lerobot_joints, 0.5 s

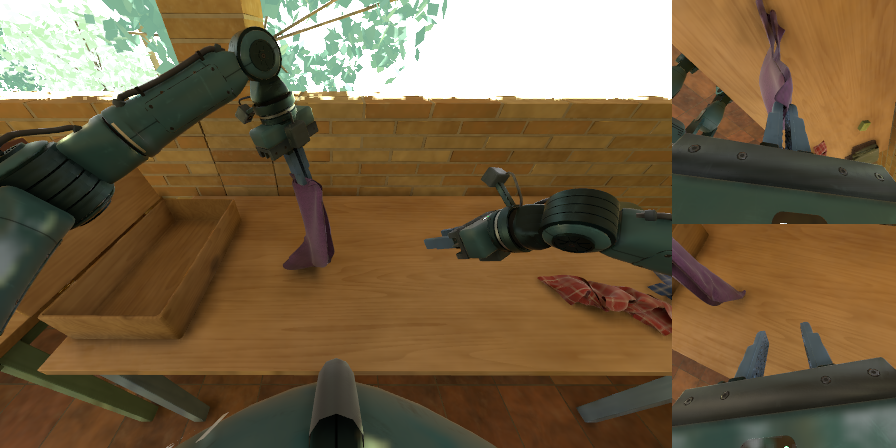R joints 81 77 -82 133 66 -51 32, 447 -212 274, 60 36 -71, 53 -85 1, 42. L joints 94 23 -69 77 93 -99 104, 534 68 367, 7 -24 -97, 73 -65 21, 5. Torso joints 454. Base. Head 0 40. Camera 114 0 591, 77 0 -64, 0 -100 0
{"right_j1.pos": 80.9, "right_j2.pos": 76.8, "right_j3.pos": -81.7, "right_j4.pos": 133.2, "right_j5.pos": 65.9, "right_j6.pos": -51.4, "right_j7.pos": 32.0, "right_grip.pos": 38, "left_j1.pos": 93.9, "left_j2.pos": 22.9, "left_j3.pos": -69.5, "left_j4.pos": 77.0, "left_j5.pos": 93.3, "left_j6.pos": -98.6, "left_j7.pos": 103.5, "left_grip.pos": 5, "t1.pos": 453.6, "forward.pos": 0.0, "left.pos": 0.0, "turn_left.pos": 0.0, "pan.pos": 0.1, "tilt.pos": 39.9}

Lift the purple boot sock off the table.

{"right_j1.pos": 80.9, "right_j2.pos": 76.8, "right_j3.pos": -81.7, "right_j4.pos": 133.2, "right_j5.pos": 65.9, "right_j6.pos": -51.4, "right_j7.pos": 32.0, "right_grip.pos": 38, "left_j1.pos": 97.5, "left_j2.pos": 15.1, "left_j3.pos": -66.9, "left_j4.pos": 66.4, "left_j5.pos": 94.3, "left_j6.pos": -98.2, "left_j7.pos": 107.6, "left_grip.pos": 4, "t1.pos": 453.6, "forward.pos": -0.1, "left.pos": 0.1, "turn_left.pos": 0.0, "pan.pos": 0.1, "tilt.pos": 39.9}
